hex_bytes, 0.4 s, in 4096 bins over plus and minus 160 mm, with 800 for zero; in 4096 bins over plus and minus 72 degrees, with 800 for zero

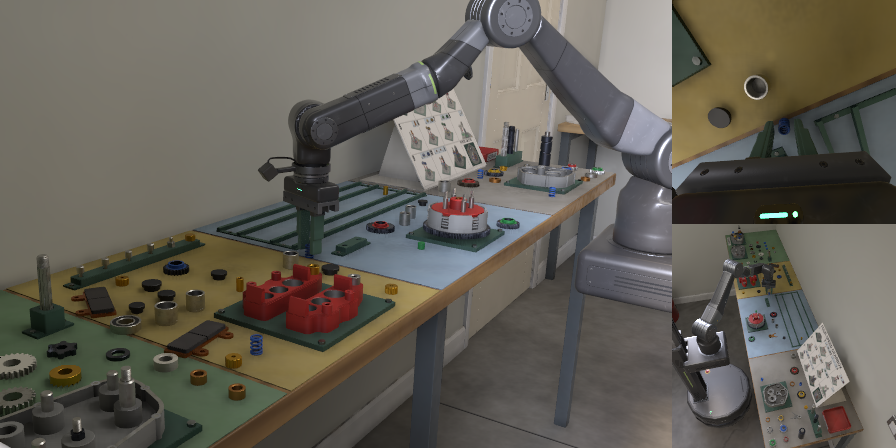R -36 409 1290, 0 100 0, -60 0 80, 28. Base. Camera 1283, 1 27 96, 100 -3 0

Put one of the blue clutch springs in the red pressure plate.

8038088038027FC800FFB800800800
